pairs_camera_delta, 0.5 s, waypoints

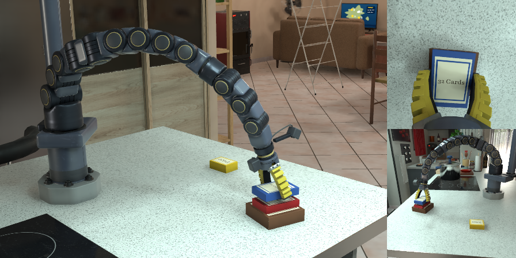R 193 138 1283, 30 88 37, 43 22 -88, 58. Camera 1455, -3 -96 -27

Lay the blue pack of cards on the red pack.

position x=+3 y=+11 z=-1 rotation rx=-0.1 ry=-0.1 rz=-0.1 grip=-10
